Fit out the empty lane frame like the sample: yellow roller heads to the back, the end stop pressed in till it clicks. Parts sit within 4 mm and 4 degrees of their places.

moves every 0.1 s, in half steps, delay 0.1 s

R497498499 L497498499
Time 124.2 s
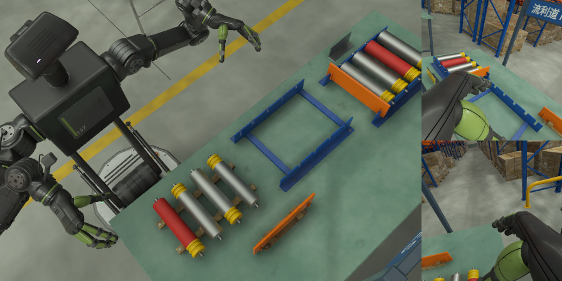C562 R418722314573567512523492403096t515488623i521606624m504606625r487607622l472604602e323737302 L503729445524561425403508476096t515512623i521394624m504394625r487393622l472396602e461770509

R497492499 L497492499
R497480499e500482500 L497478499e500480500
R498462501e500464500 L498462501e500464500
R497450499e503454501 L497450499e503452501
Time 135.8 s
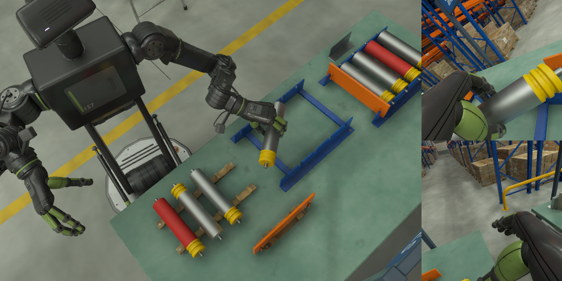C562 R407706317574567494500492400096t515488623i521606624m504606625r487607622l472604602e312721328 L528774398540591492410541516043t515483624i525425625m506425625r490457556l478458551e485782472

L534496526500430503500e485516405
L538498527500428503500e451536379
L538506530501430504500e443532379
L538514530501434504500e457512396
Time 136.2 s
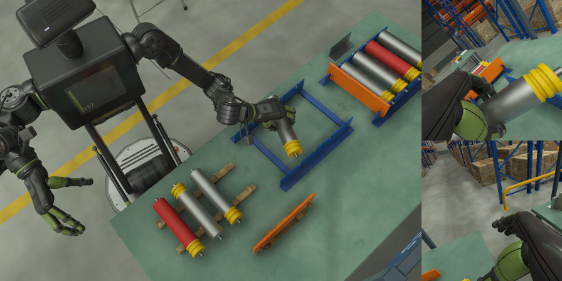C562 R407706317574567494500492400096t515488623i521606624m504606625r487607622l472604602e312721328 L537775406537592512414539468043t515483624i525425625m506425625r490457556l478458551e481786452

L535522527500448503500e467502426
L528530523500464503500e469504449
L517528514501480501500t507449477i496526492e473506467
L504518504e480506483
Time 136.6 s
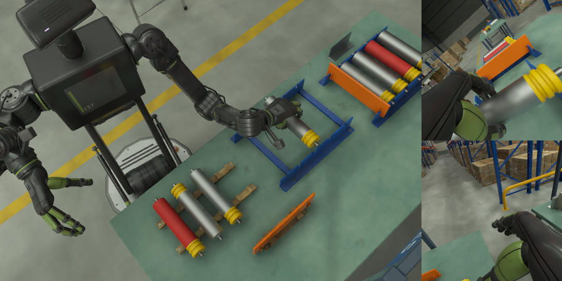C562 R407706317574567494500492400096t515488623i521606624m504606625r487607622l472604602e312721328 L544781413529593524429537441043t515483624i525425625m506425625r490457556l478458551e473788436

L499506499
hold
hold
L496494499
hold
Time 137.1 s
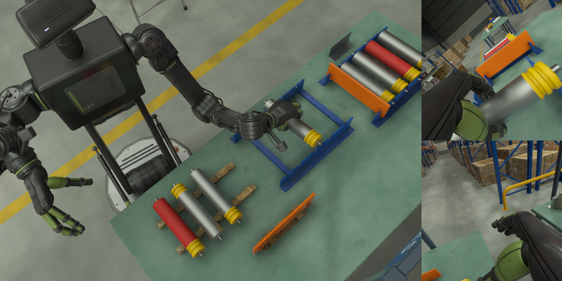C562 R407706317574567494500492400096t515488623i521606624m504606625r487607622l472604602e312721328 L544784413529593525429538440043t517483624i522425625m505425625r490457556l478458551e470789434

hold
hold
Lt504449477
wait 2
L499504504501504501500e492504500
L500514506503508503500e483510503
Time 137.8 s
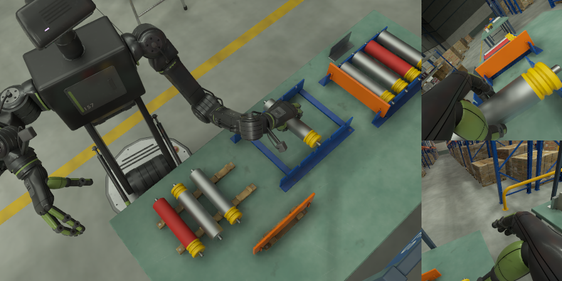C562 R407706317574567494500492400096t515488623i521606624m504606625r487607622l472604602e312721328 L544784413529593525429538440043t516483624i522425625m505425625r490457556l478458551e470789434

L499524504503508503500e476514498
L499530501e476514498
L499536501t503449477e483512506
L499534501e494508517
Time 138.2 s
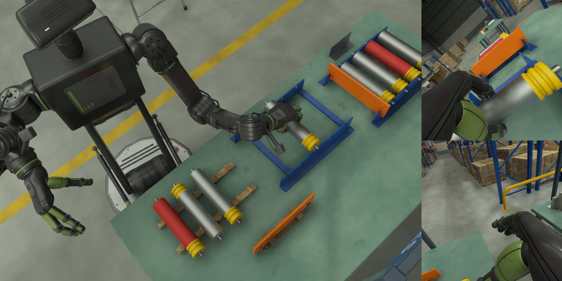C562 R407706317574567494500492400096t515488623i521606624m504606625r487607622l472604602e312721328 L544791413528593525426537444043t516483624i522425625m505425625r490457556l478458551e465793435

L497530500e497506517
L499526501t503460486i499520495m501518494
L497518500t500486498i500507499m501506499
L497508500500500500500t499501500i500499500m500499500
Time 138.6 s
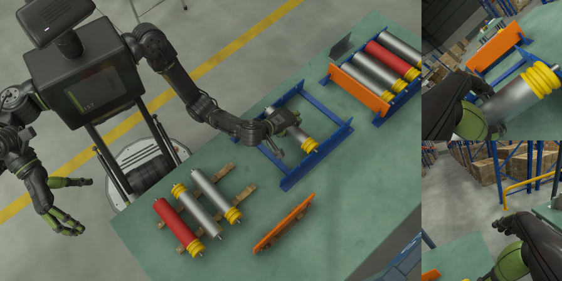C562 R407706317574567494500492400096t515488623i521606624m504606625r487607622l472604602e312721328 L544798413528593525426537444043t516483624i522424625m505425625r490457556l478458551e464794438

L497498500t499503500i500497500m499497500
Lt499504499i500495500m499495500
Lt499511499i500489500m500488500r500502504l500501504
Lt500508500i501491500m501491500r500501504l500501503
